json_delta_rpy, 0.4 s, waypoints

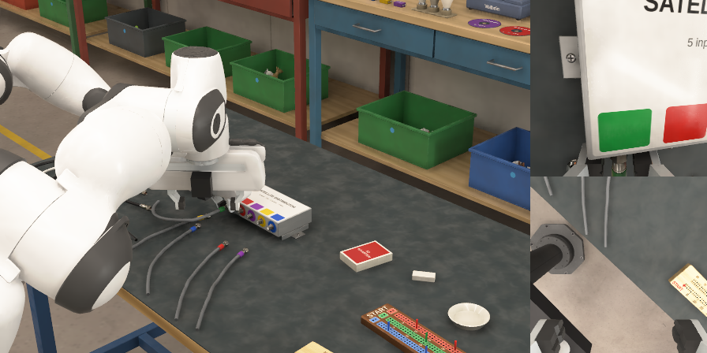R 586 -97 269, 5 10 -99, 84 -54 -1, 80. L 795 281 36, 24 -14 -96, 20 -96 19, 21. Camera 48 -1336 968, 42 80 -44, 88 -48 -3

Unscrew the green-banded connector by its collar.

{"right": {"position": {"x": -0.1, "y": 0.5, "z": 0.1}, "rotation": {"roll": 0.0, "pitch": -0.1, "yaw": 0.0}}, "left": {"position": {"x": 0.8, "y": -2.8, "z": 1.6}, "rotation": {"roll": 29.0, "pitch": 5.6, "yaw": 1.4}}}
